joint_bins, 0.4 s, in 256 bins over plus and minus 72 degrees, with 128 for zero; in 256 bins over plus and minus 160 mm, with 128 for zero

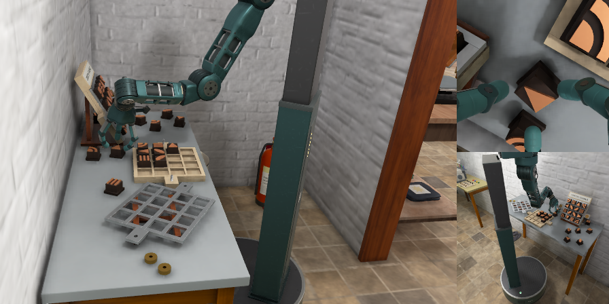R joints -50 23 74 -51 -104 -75, 439 256 52, 22 -7 -97, -47 87 -17, 56, tips 0 -36 152, 32 18 152, -31 18 152. Torso joints 733. Base. Camera -288 1398 637, 25 -88 -41, -94 -32 9

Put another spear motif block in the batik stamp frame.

128 128 120 129 133 134 69 128 131 128 127 127 128 129 127 128 128 128 128 128
